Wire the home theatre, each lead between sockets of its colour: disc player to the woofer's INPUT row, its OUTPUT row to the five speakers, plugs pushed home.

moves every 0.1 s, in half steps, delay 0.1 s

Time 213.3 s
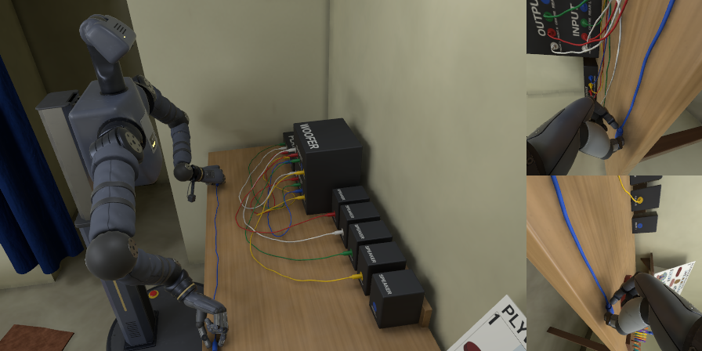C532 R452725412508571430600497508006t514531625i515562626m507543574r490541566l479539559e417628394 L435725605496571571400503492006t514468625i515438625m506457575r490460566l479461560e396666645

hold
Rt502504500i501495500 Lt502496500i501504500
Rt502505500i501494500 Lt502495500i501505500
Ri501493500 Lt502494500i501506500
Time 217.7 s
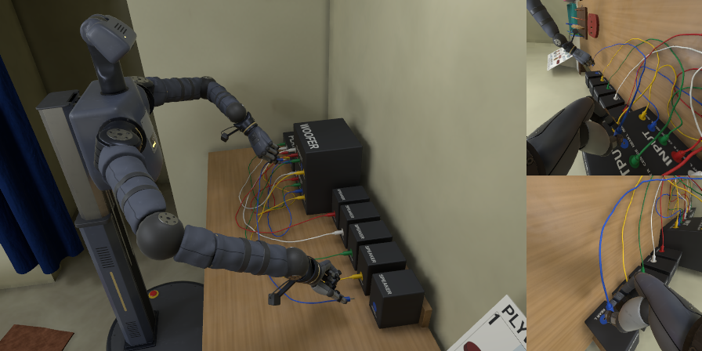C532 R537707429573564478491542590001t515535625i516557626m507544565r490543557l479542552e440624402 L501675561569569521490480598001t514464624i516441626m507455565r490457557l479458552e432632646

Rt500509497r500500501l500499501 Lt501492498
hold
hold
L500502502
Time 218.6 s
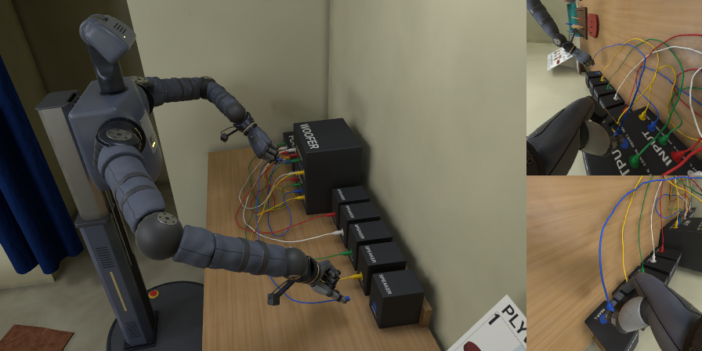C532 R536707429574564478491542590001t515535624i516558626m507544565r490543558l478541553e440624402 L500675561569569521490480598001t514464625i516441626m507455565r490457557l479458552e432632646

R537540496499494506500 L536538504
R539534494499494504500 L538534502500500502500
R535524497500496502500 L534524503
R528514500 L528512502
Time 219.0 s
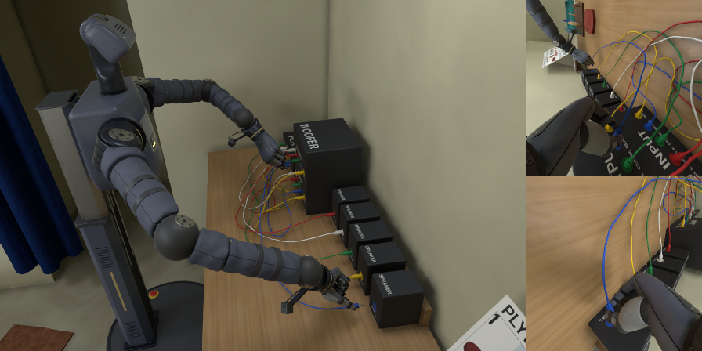C532 R544715428572566481486542590001t514535624i516558626m507544565r490543558l478541553e447631408 L507683562568570521490480598001t514464625i516441626m507455565r490457557l479458552e434635643

R522504501 L522504503
R518500501 L518502503
R514498502 L516500500
R512500502 L512498502
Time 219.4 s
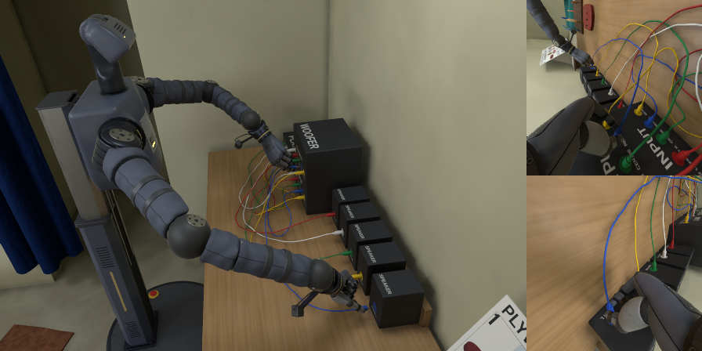C532 R549716428572566481485542590001t515535624i516558626m507544565r490543558l478541553e451635413 L513685563568570521490480598001t514464625i516441626m507455565r490457557l479458552e436635642

R512498500 L510498502
R508500499 L508500501
R506498503 L504500501
hold
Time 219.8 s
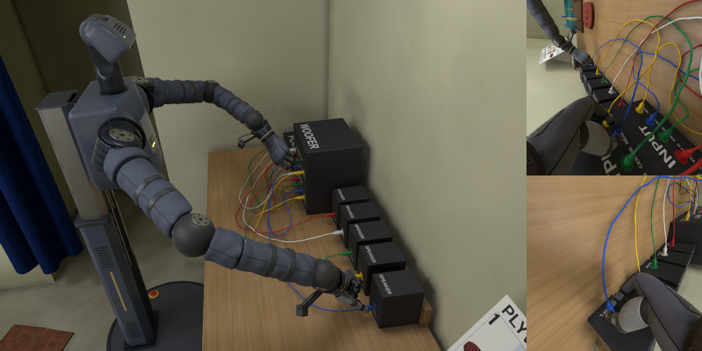C532 R551716428572566481485542590001t515535624i516558626m507544565r490543558l478541553e453636415 L515684563568570521490480598001t514464625i516441626m507455565r490457557l479458552e437635641

R502500500t500510497i502490496r500500499
Rt500511497i502488496m500500499l500501499 L502500500
Rt500513496i502487495m500501499r500500498
Rt499508498i501491498
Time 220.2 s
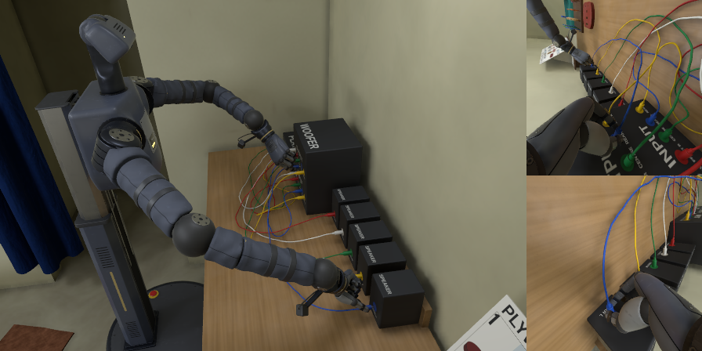C532 R551716428572566481485542590001t515535624i516558626m507544565r490543558l478541552e453636415 L515684563568570521490480598001t515464625i516441626m507455565r490457557l479458552e437635641

R502500500t500512496i502487496r499500500 L502500500t501489497i502510497r500501501l500501501
R504500501500502500500t501519494i503481493 L504500501t501483494i503516494
Rt502523491i504476490 L504500501500498502500t501481493i503519493m500500499r500500499l500500499
R506500503t503527489i506472487r500500499 L506500501t501479492i503521492
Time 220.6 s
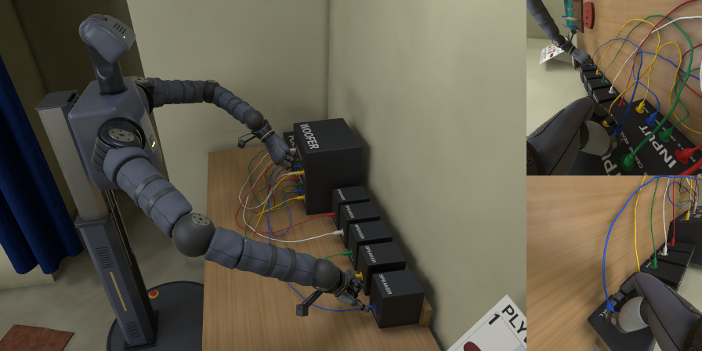C532 R551716428572566481486542590001t514535624i516557626m507545564r489542557l478542552e453636415 L515684563568570521490480598000t515464624i516441626m507455565r490458558l478459553e437635641

R506500501t503530486i506469484m500500499 Lt502475490i504525489m500500498r500499498
R508500501t504533484i506466481r500501499l500500499 L508500501t503472487i505528486
R512500502500498500500t505536481i508463478 L512502504500504500500t504468485i506531484
R520500501500494500500t505537481 L517502505500506500500t504466483i505534481
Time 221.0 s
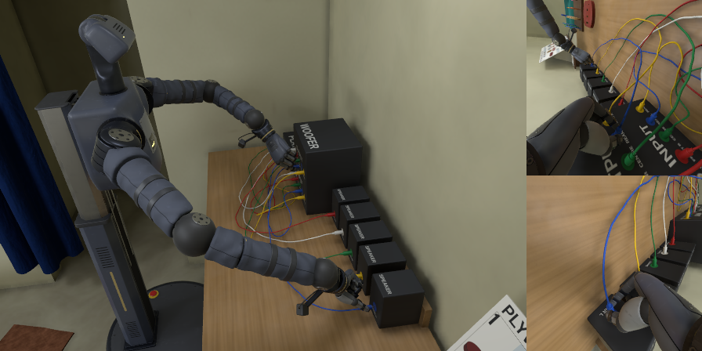C532 R552716428572566480486542590000t514536624i516557626m507545563r489543556l478542551e454636416 L516684563567571521490480597000t514463624i518442626m507455563r490457556l478459551e438635640

R524500502500492500500 L521504507500508500500t505464481i506536479e509484497
R530500503500492500500t505536481 L527502508500510500500
R532500503500492498500 L533502509500508498500
R530500503
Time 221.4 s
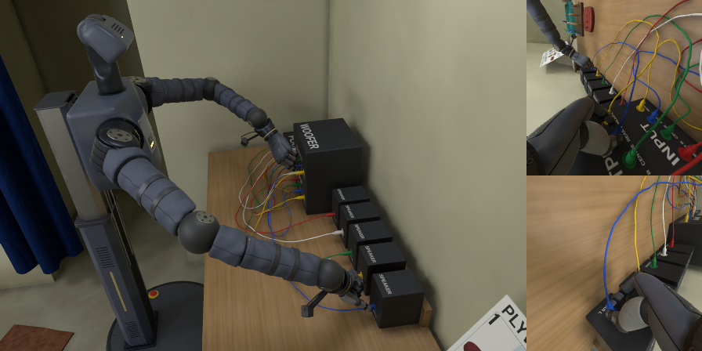C532 R554716428572567484481541589000t515537624i516557626m507545563r489543556l478542551e457638420 L517684564568571517495480598000t515462624i516442626m507455563r490457556l478459551e439632640

R522500501 L523502508
hold
R524500504
hold
R522500503
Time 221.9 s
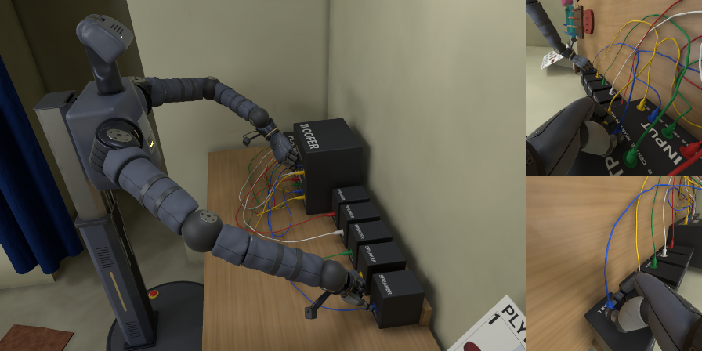C532 R555716428573567486479542589000t517538624i516558626m507545563r489543556l478542551e458639422 L518684564569571516497480598000t516462624i516441626m507455563r490457556l478459551e439632640

hold
hold
hold
hold
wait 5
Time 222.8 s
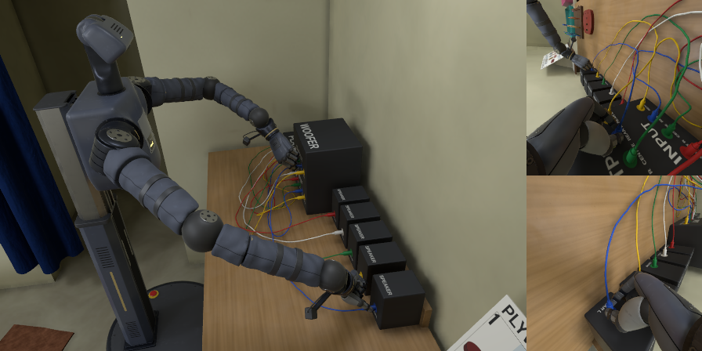C532 R555716427573567485479542588000t517538624i516558626m507545563r489543556l478542551e458639422 L518684564569571516497480598000t516462624i516441626m507455563r490457556l478459551e439632640

hold
hold
hold
hold
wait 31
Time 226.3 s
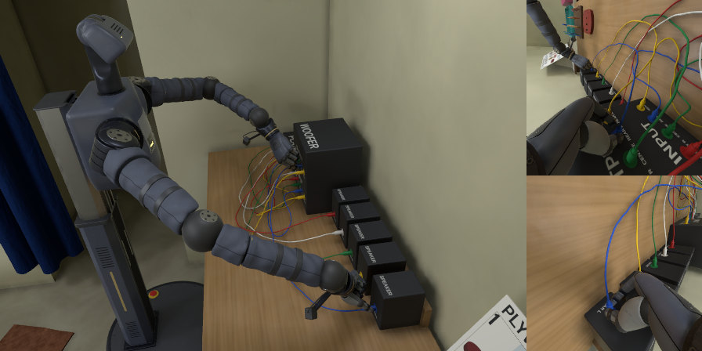C532 R555716427573567485479542588000t517538624i516558626m507545563r489543556l478542551e458639422 L518684564569571516497480598000t516462624i516442626m507455563r490457556l478459551e439632640

hold
hold
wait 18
R511502508 L522500503
R501502506e492488485 L520500503500500500500
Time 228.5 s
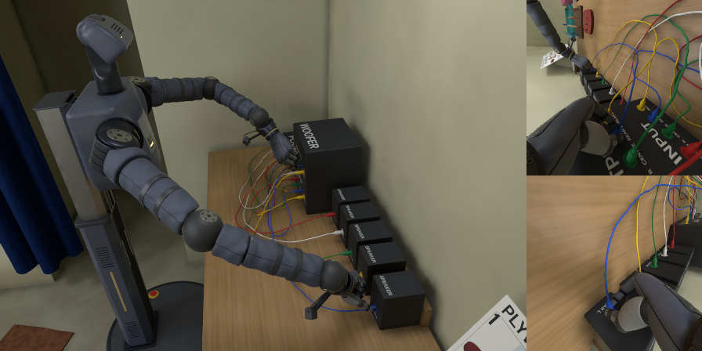C532 R555716427573567485479542588000t517538624i516558626m507545563r489543556l478542551e458639422 L518684564569571516497480598000t516462624i516442626m507455563r490457556l478459551e439632640

R501502506
hold
hold
R504502501
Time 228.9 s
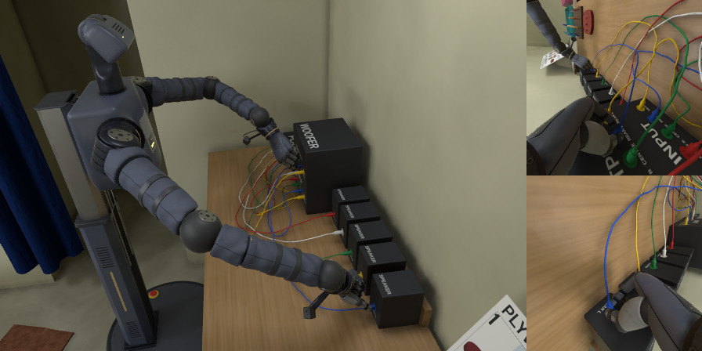C532 R554716428574566486480542589000t516538624i516558626m507545563r489543556l478542551e457637420 L518684564568572516497480598000t517462624i516442626m507455563r490457556l478459551e439631641

R504502499 L518500503
Rt504535481
hold
R504502501
hold
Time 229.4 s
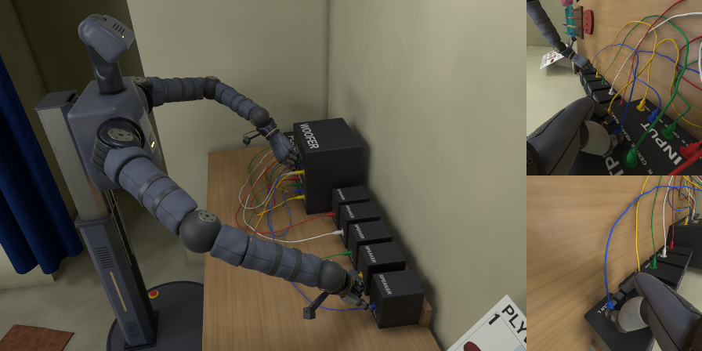C532 R554716428574566486480542589000t516538624i516558626m507545563r489543556l478542551e457637420 L518684564568572516497480598000t517462624i516442626m507455563r490457556l478459551e439631640

R504502501 L510500504
R502502500 L502500502
R500500500 L500500500
Rt504532484i507464480 L498500500
R492500501t503525489i505471486m500500499r500500499l501501499
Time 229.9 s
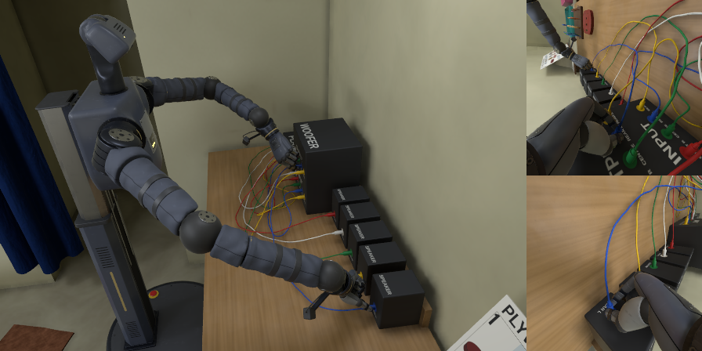C532 R554716428574566486480542589000t516538624i516558626m507545563r489543556l478542551e456637419 L518684564568571516497480598000t516462624i516442626m507455563r490457556l478459551e438631641

R484498500t503524490i505472487 Lt505465481
R478500497t503521492i504476490 Lt505468484i507534482l500499499
R478500497t503525489i504473487 Lt505465481i507537479
R480500499t504529487i506470485l500500501 Lt505467483i507534481
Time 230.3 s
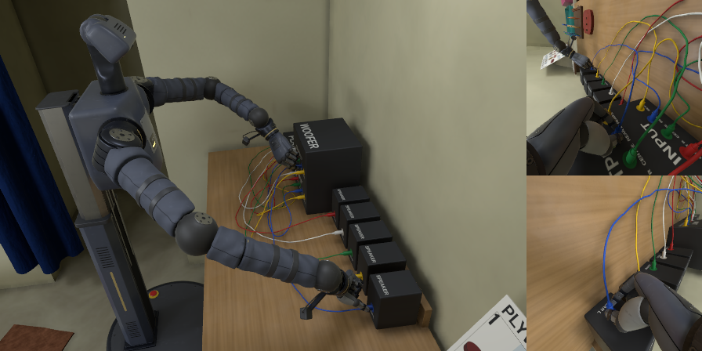C532 R552716428574566486480542589000t516536624i516558626m507545562r490543555l478542550e454636416 L518684564568571516497480598000t515462624i516442626m507455563r490457556l478458551e438632641

R480498499t505532484i507467482 Lt503475489i505527487m500499499r500499499
R480498499t505535482i507464480 Lt502483493i503520492m500499498
R480500497t505532485i507467483 L498498500t502483494i503519493m500500499
R480500497t505535482i508464480
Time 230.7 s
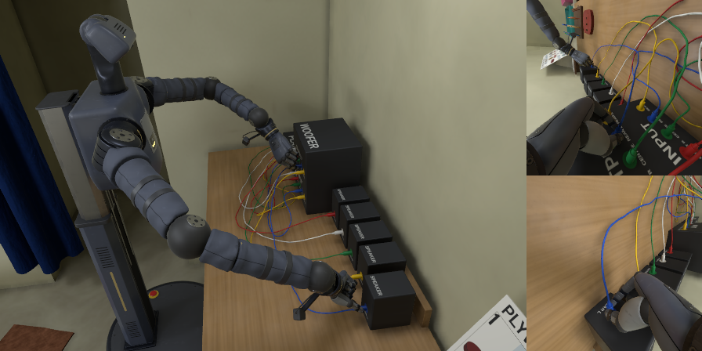C532 R548716427574566486480542589000t516537624i516557626m507545562r490543555l478542551e451635413 L518684564568571516497480598000t515463624i516441626m507454562r490457556l478458550e438632641

R480498497t505537480i508463478
R478498499
R478498499t506537480
R480498499
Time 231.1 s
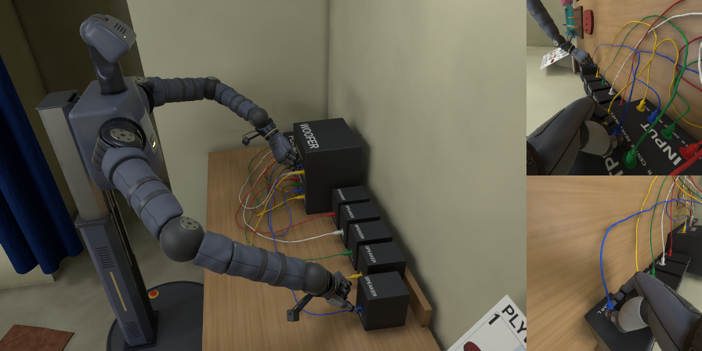C532 R544716427574566486480542589000t516537624i516557626m507545562r490543555l478542551e447633409 L518684564568571516497480598000t515463624i516441626m507455562r490456555l478458550e438632641

R480498497t505534483i507465481
R480500499t505535482i507464480
R480498499t506536480i508463478
R480498499
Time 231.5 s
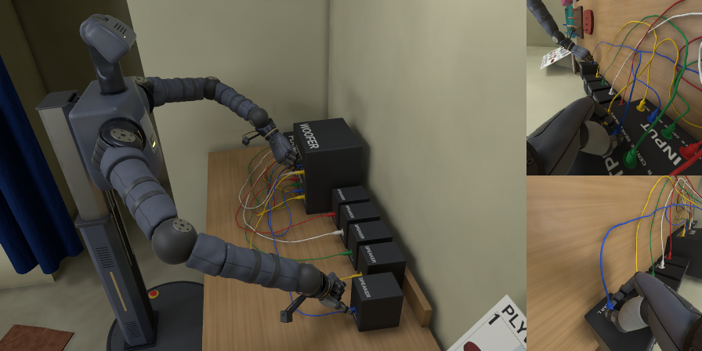C532 R540716426574566486480542589000t516537624i516557626m507545562r490543555l478542551e444632407 L518684564568571516497480598000t515463624i516441626m507455562r490456555l478458550e438632641

R480500499
R478500497t505533483i507466481
R478498499t505536481i508463479
R480498499
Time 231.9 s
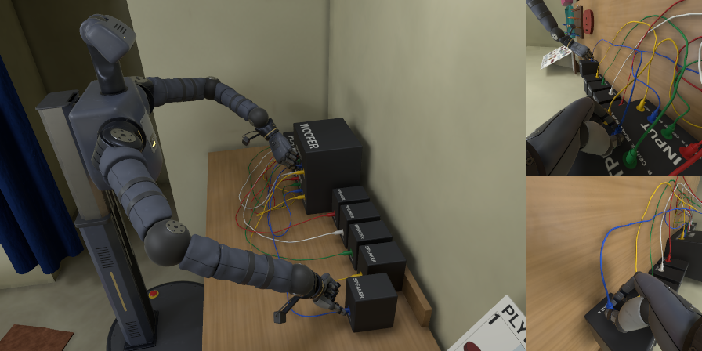C532 R536716426574566486480542589000t516537624i516558626m507545562r490543555l478542551e441631405 L518684564568571516497480598000t515463624i516441626m507455562r490456555l478458550e438632641

R480498497
R480498497
R480498499 Lt503482493m500500501
hold
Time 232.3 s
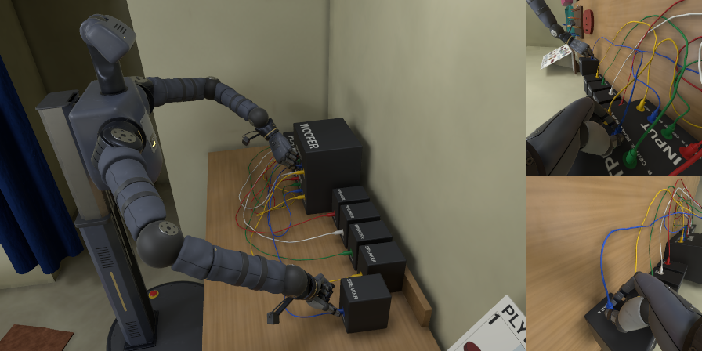C532 R532716426574566486480542589000t516537624i516558626m507545562r490543555l478542551e438630402 L518684564568571516497480598000t515463624i516441626m507455562r490456555l478458550e438632641

Rt504528487i506471486 Lt502486495i502514495
Rt501510497i502489497 Lt501495499i501505499m500500499
Rt500499500i500501500 Lt500501500i500499500
Rt500498500i500502500 Lt500502500i500498500
R500500500t500497499i499503499 L500500500t500503500i500497500
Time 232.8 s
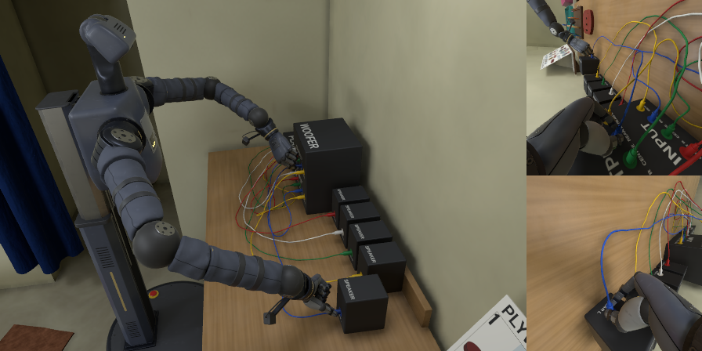C532 R530716426573566486480542589001t516536624i516559627m507545562r490543555l478542551e437629402 L518684564569571516497480598002t515464625i516440627m507455562r490456555l478458550e438632641

Rt500496499i499503499 Lt500504500i499496500
Rt499493500i499507499m500499505r500498504l500499501 Lt500507500i499495499m500502504r500502504l501502503
Rt499495501i499505500m500499504r500499503l501497504 Lt500505500m500500506r500501503l501503504
Ri500502500m499499507r500498507l501497506 Li500499499m499501509r500502507l500502504
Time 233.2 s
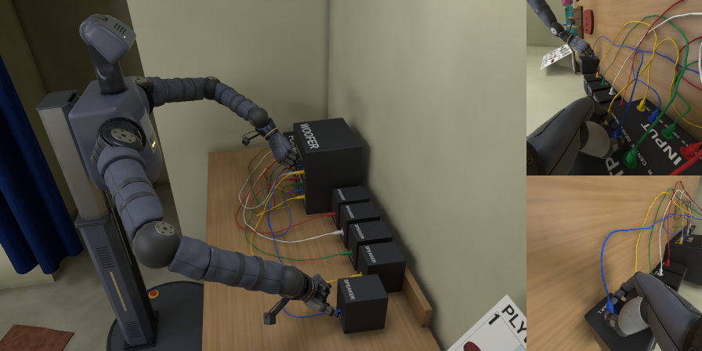C532 R530716426574566486480542589008t516531624i515563626m507545563r490543556l477542551e437629402 L518684564569571516497480598008t515469625i515436626m507456562r490457556l478458551e438632641

Rm499500503r500499504l501499503 Lr500501503
R498498500m500498505l501500502 L498498500m500499504r500503504l500499504
R494488501m500499504r500500502l501500502e499484496 L494488499m500500502r500502503
R485476504t500497500i500503500l500500502 L488474500t500504500i500497500m500500502r500501503
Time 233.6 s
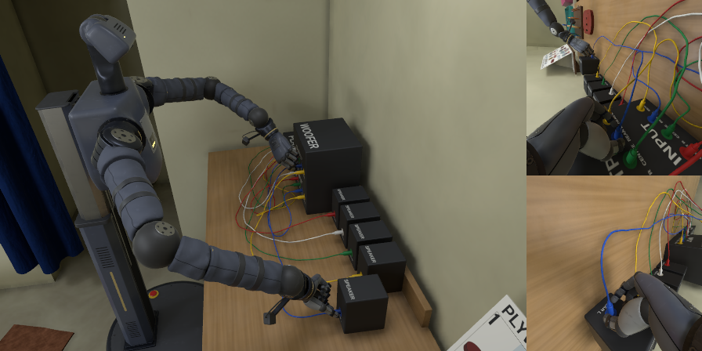C532 R530716426574566486480542589011t515528625i515566626m506543569r490541562l478540556e437629402 L518684564568571516497480598011t515472625i515434625m506456571r490459562l478460555e438632641

R472470508500504500500t500488500i500511500m500500502r500500502l500500502 L481464505500496498500t500513500i500488500m500500502l500500501
R460476512502510500500t500482500i500518500m500501502r500500502l500500502 L472462512500490498500t500518500i500482500m500500502r500499502l501502502
R455478515505518497500 L458466526498482498500
R453480519505524495500 L447476542496476497500l500501501
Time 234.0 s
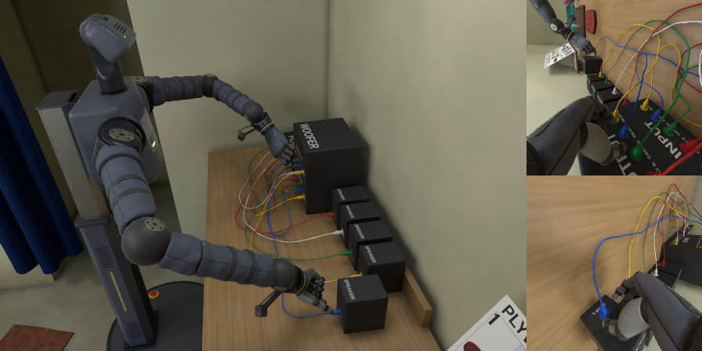C532 R525711427573566483483541589026t515518625i515576626m506543573r490541564l478539558e433623398 L514677565569570519494480598028t515483625i515423625m506456573r490460565l478460559e436629644

R456484521505524495500r500499501 L446490546498476498500
R464488521505520497500 L455500544498480498500
R469492517505518497500 L459506540498482500500
R471492516505518497500 L462510539500484500500l501500500
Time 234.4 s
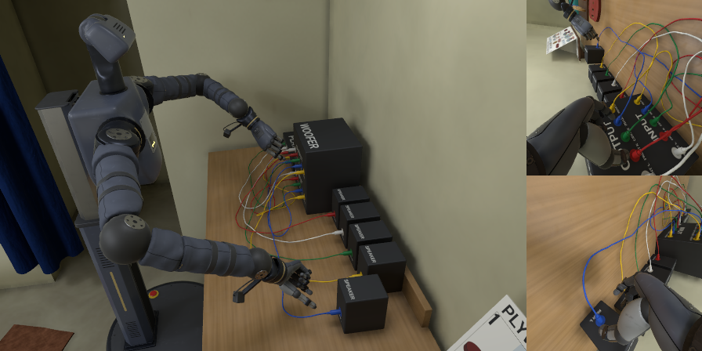C532 R516707431572564474499539592039t515510625i515584626m506543574r490540566l478539559e426619395 L503674575566569529477482596039t515490625i515416625m506456574r490460566l478461560e426630651

R469492517505518497500 L462512539500484498500
R469492517505518497500 L461514541498482498500
R465490519505520497500 L458516546498480498500
R460488522505526497500 L451522557498476498500
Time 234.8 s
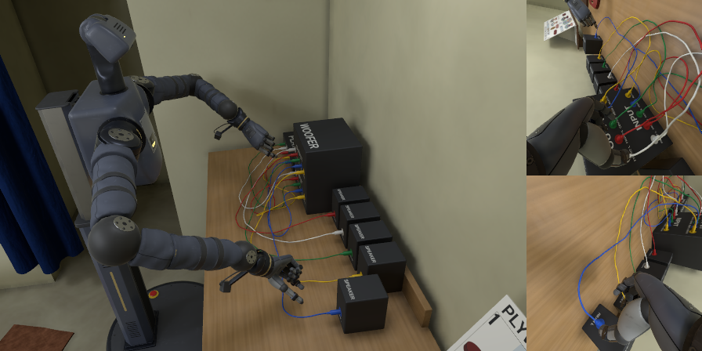C532 R509706434570564467512535593039t515510625i515584626m506543574r490540566l478539559e421618393 L494677583563569536465484592039t515490625i515416625m506456574r490460566l479461560e416632656

R455488527507528495500 L443528564498474498500
R453486529507530493500 L443532568498472498500
R451486529507530493500 L443534568498472498500
R453488531507530493500 L443534566499472496500
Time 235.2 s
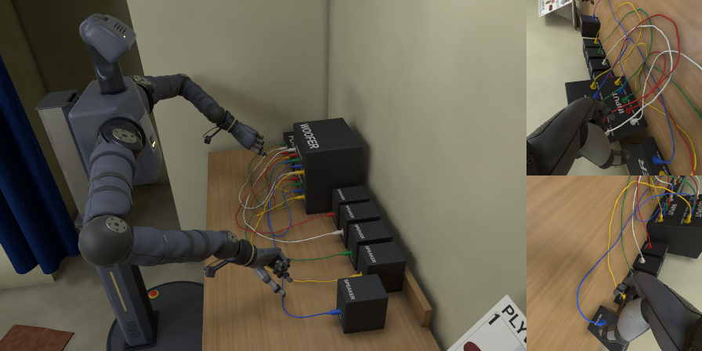C532 R499703439564563456531531590039t515510625i515584626m506543574r490540566l478539559e417617392 L483682597556569546448486584039t515490625i515416625m506456574r490460566l479461560e401632662

R453490531507530495500 L445536566499472496500
R453490531507530495500 L445538566498472498500
R453490529507528495500 L447538565498472498500
R451490529505528495500 L450538563498472498500
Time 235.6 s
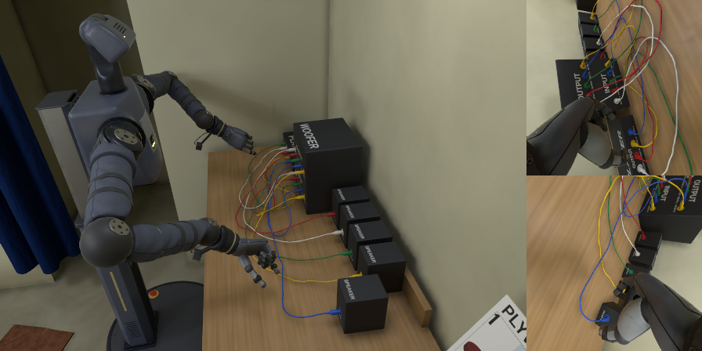C532 R489701445556563446552524582039t515510625i515584626m506543574r490540566l478539559e418619393 L470690612547568556431489572039t515490625i515416625m506456574r490460566l479461560e387629665

R453490529505528495500 L457534556498472498500
R459492526505526495500 L467526543498474498500
R471494520505520497500 L479518529498480498500
R484498510 L490508513
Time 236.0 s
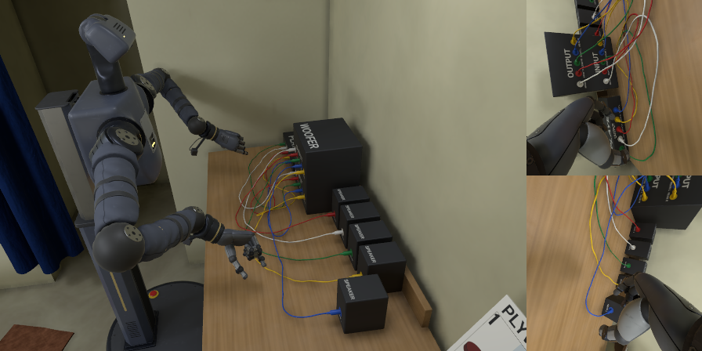C532 R478698451547564439568518571039t515510625i515584626m506543574r490540566l478539559e422624395 L460697624536568563418491556039t515490625i515416625m506456574r490460566l479461560e380626665

R496500501 L498502502500496500500
hold
hold
hold
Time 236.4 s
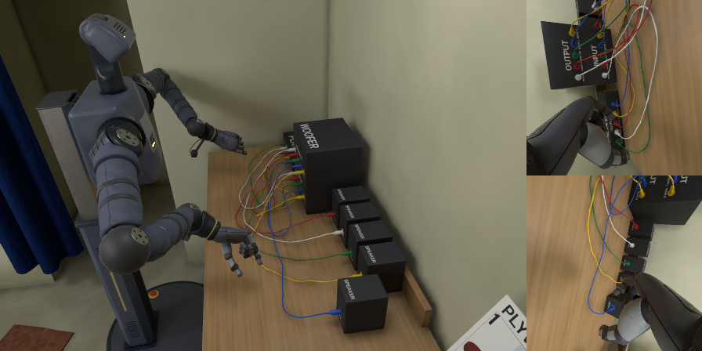C532 R476698452545564437571517568039t515510625i515584626m506543574r490540566l478539559e424626395 L459698626534568565415492552039t515490625i515416625m506456574r490460566l479461560e380626665

hold
hold
L500498498
hold
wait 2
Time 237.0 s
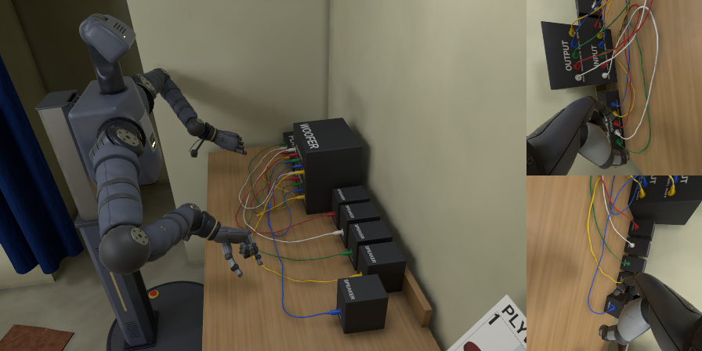C532 R476698452545564437571517568039t515510625i515584626m506543574r490540566l478539559e424626395 L459698626534568565415492552039t515490625i515416625m506456574r490460566l479461560e380626665

hold
hold
hold
hold
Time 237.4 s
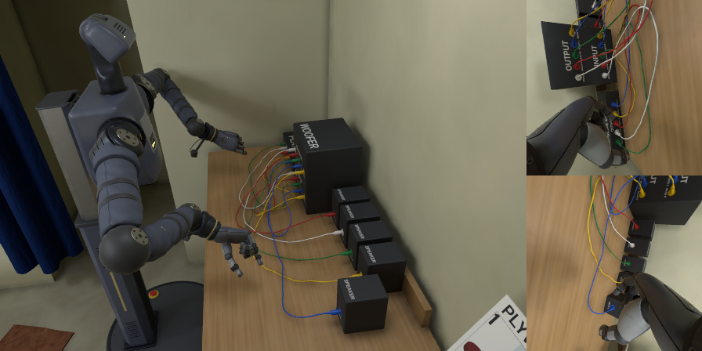C532 R476698452545564437571517568039t515510625i515584626m506543574r490540566l478539559e424626395 L459698626534568565415492552039t515490625i515416625m506456574r490460566l479461560e380626665

hold
hold
hold
hold
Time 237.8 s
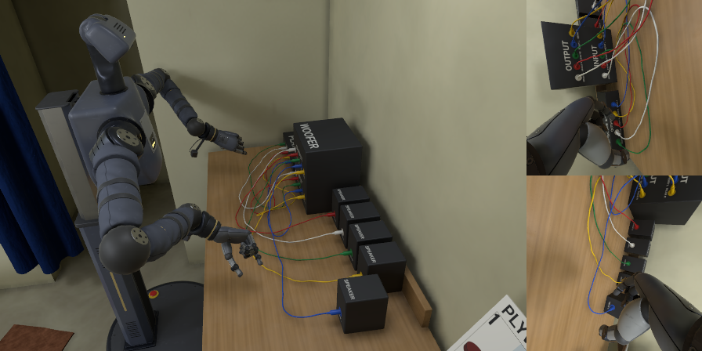C532 R476698452545564437571517568039t515510625i515584626m506543574r490540566l478539559e424626395 L459698626534568565415492552039t515490625i515416625m506456574r490460566l479461560e380626665

done
